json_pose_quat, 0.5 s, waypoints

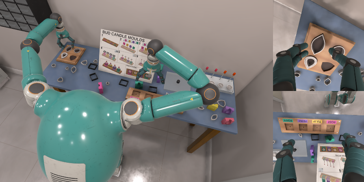R 333 -280 211, 0 0 -100, 0 100 0, 126, tips 0 -75 146, 12 74 147, -12 74 147. L 656 408 54, 0 -1 -100, 27 -96 1, 56, tips 0 37 146, 12 -36 147, -12 -36 146. Base. Camera -233 -288 929, 55 8 -83, 18 -98 3
{"right": {"position": [0.333, -0.280, 0.211], "rotation": [0.001, 0.000, 1.000, 0.000], "gripper": 0.126, "thumb": [0.000, -0.075, 0.146], "index": [0.012, 0.074, 0.147], "middle": [-0.012, 0.074, 0.147]}, "left": {"position": [0.656, 0.408, 0.054], "rotation": [0.005, 0.991, 0.137, -0.001], "gripper": 0.056, "thumb": [0.000, 0.037, 0.146], "index": [0.012, -0.036, 0.147], "middle": [-0.012, -0.036, 0.146]}, "base": [0.000, 0.000, 0.000]}

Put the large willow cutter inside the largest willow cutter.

{"right": {"position": [0.332, -0.279, 0.211]}, "left": {"position": [0.487, 0.306, 0.060], "rotation": [0.002, 0.946, 0.325, -0.002], "gripper": 0.057, "index": [0.012, -0.038, 0.147], "middle": [-0.012, -0.037, 0.146]}}
